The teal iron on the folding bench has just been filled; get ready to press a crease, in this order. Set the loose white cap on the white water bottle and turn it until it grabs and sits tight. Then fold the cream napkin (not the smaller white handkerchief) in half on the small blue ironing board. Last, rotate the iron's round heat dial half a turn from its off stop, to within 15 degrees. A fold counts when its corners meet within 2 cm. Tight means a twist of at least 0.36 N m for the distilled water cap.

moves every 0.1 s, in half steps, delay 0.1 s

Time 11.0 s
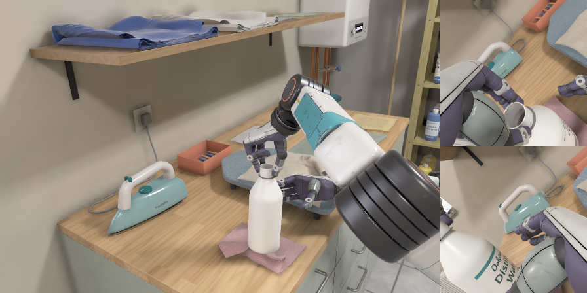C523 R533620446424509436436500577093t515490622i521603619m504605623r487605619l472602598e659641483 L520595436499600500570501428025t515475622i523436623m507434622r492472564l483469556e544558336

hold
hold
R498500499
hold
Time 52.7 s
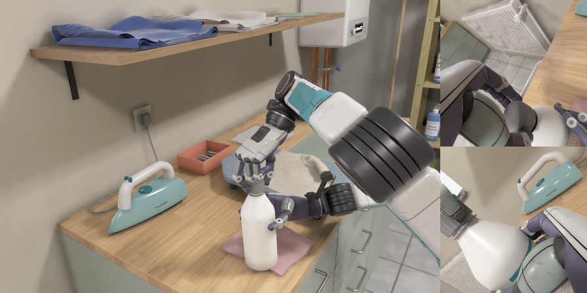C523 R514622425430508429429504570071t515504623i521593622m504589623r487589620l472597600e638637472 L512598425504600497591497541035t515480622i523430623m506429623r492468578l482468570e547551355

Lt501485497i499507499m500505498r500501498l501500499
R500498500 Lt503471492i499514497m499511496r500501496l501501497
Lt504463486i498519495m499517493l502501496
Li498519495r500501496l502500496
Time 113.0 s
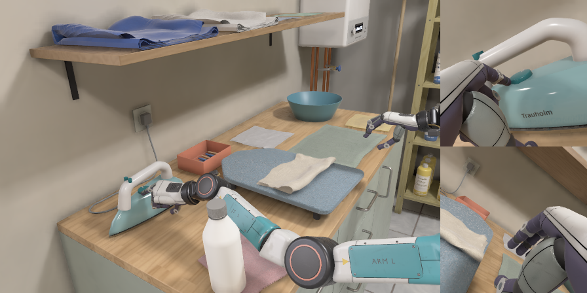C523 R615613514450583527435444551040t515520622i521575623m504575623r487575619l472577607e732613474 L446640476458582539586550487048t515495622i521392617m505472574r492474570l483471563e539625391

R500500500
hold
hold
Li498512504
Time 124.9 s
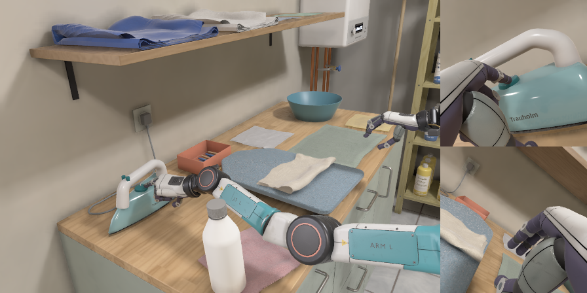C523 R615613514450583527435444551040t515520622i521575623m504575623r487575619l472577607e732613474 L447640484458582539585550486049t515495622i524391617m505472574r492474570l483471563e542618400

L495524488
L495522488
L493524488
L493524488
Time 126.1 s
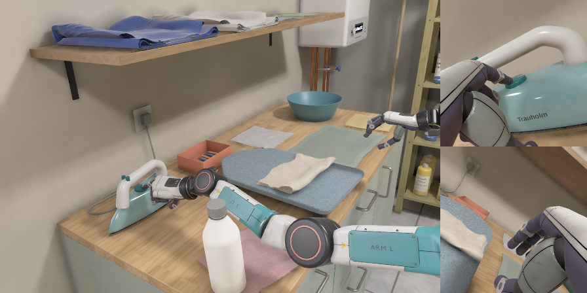C523 R616613515450583527435444551040t515520622i521575623m504575623r487575619l472577607e732613474 L444639481458582539585551486047t515495622i524393618m505472574r492474570l483471563e541618398

hold
L497520497
L494514498
L492504500
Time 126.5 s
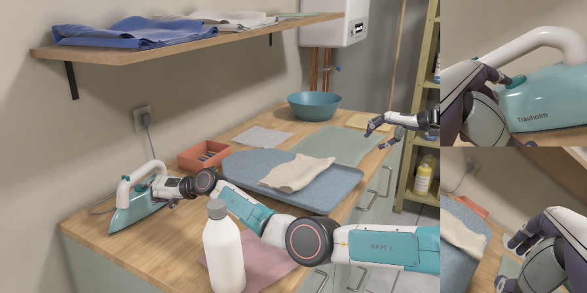C523 R616612514450583527435444551040t515520622i521575623m504575623r487575619l472577607e732613474 L445639482458582539585550486047t515495622i523393618m505472574r492474570l483471563e541618398

L493496502
L493488504
L496480505
L509476505
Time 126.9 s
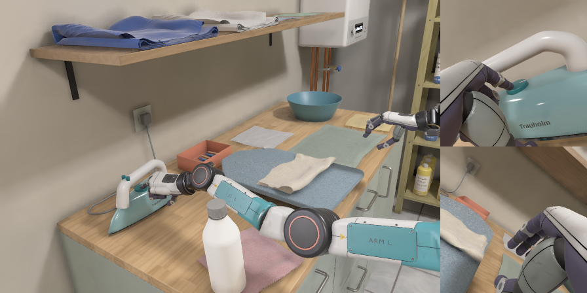C523 R615613515450583527435444551040t515520622i521575623m504575623r487575619l472577607e732613474 L443636482459583538586549486043t515495622i520402621m505472574r492474570l483471563e540613401

L523474501e495518482
L539476497e495538469
L553482498e499550468
L566482504e504548474
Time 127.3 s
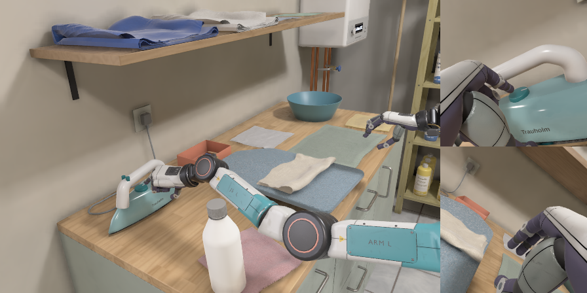C523 R615612514450583527435444551040t515520622i521575623m504575623r487575619l472577607e732612474 L447631482460584537587548486041t515495622i519405621m505472574r492474570l483471563e540617398

L571478507
L574474510
L574476512
L560480510
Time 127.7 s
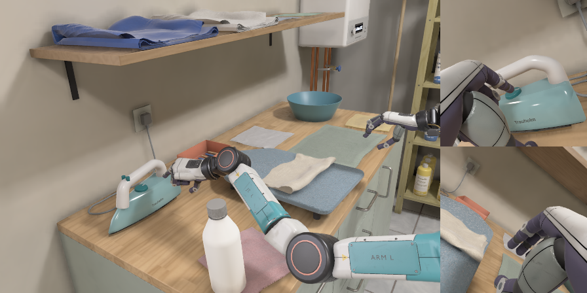C523 R615613514451583527435444551040t515520622i521575623m504575623r487575619l472577607e732612474 L463627484460584538587547486041t515495622i519405621m505472574r492474570l483471563e541626394

L544484507
L524492503
hold
hold
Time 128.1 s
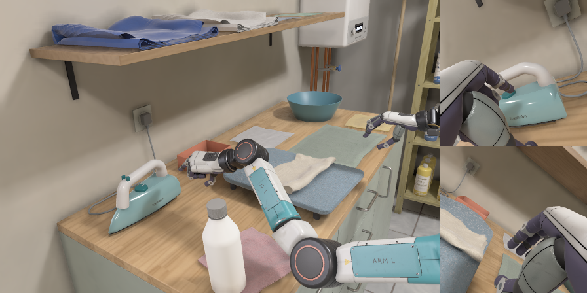C523 R615613515451583527435444551040t515520622i521575623m504575623r487575619l472577607e732612474 L473624485460584537587547486041t515495622i519405621m505472574r492474570l483471563e543629394

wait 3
L500498500
hold
L502498501
hold
hold
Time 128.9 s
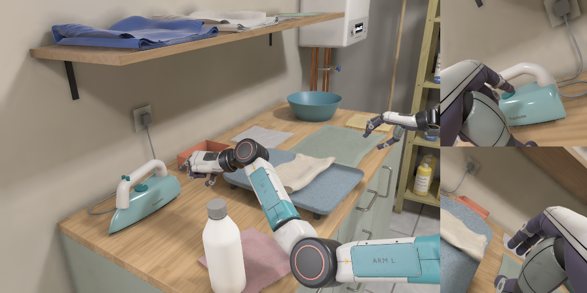C523 R615613515451583527435444551040t515520622i521575623m504575623r487575619l472577607e732613474 L473623486460584537587547486041t515495622i519405621m505472574r492474570l483471563e543629394

hold
R501498498 L501498498
hold
R502500501
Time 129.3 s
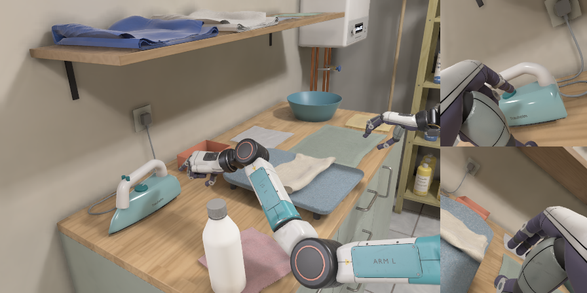C523 R615613514450583527434444551040t515520622i521575623m504575623r487575619l472577607e732613474 L473623485460584537587547486041t515495622i519405621m505472574r492474570l483471563e543629394

hold
R502498501
hold
hold
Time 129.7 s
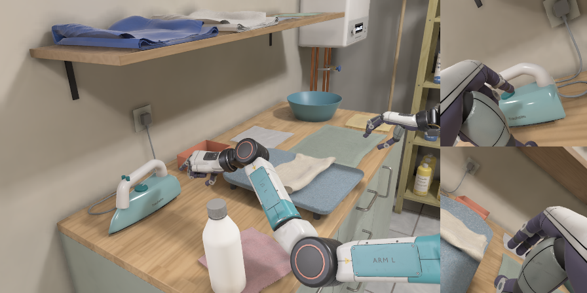C523 R615613515451583527435444551040t515520622i521575623m504575623r487575619l472577607e732612474 L473623486460584537587547486041t515495622i519405621m505472574r492474570l483471563e543629394

hold
R499500498
hold
hold
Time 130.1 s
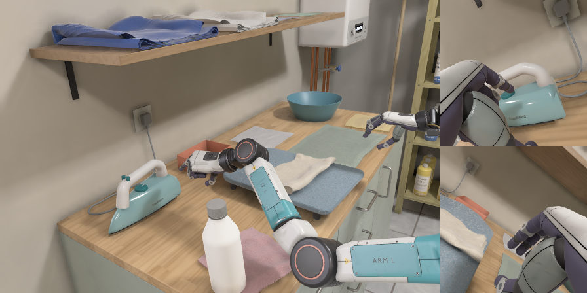C523 R615613515451583527435444551040t515520622i521575623m504575623r487575619l472577607e732613474 L473624486460584537587547486041t515495622i519405621m505472574r492474570l483471563e543629394

hold
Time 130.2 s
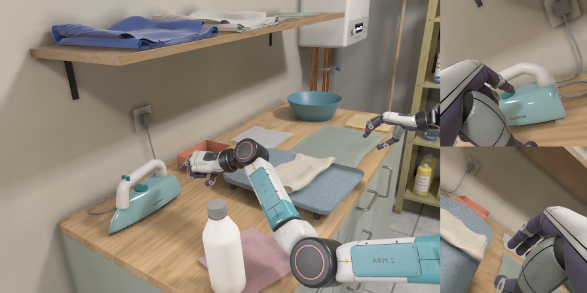C523 R615613515451583527435444551040t515520622i521575623m504575623r487575619l472577607e732613474 L473624486460584537587547486041t515495622i519405621m505472574r492474570l483471563e543629394

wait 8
R500498500
R498498499
hold
hold
hold
hold
R502500499
done
